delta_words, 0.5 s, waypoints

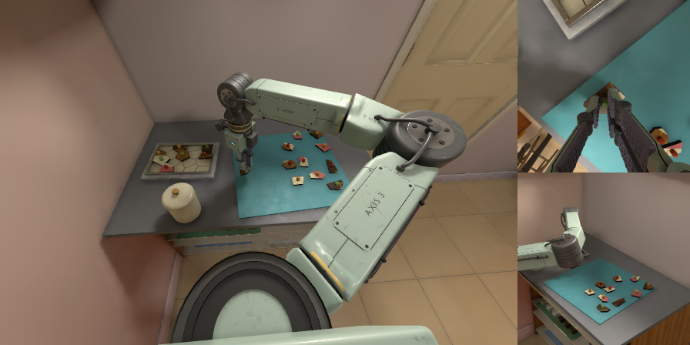R -50 460 418, 0 100 -1, 50 0 86, 11. Base. Camera 539, 0 77 64, 100 0 0

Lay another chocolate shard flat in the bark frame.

R left 81 away 32 cw 52 close 2 B500500500
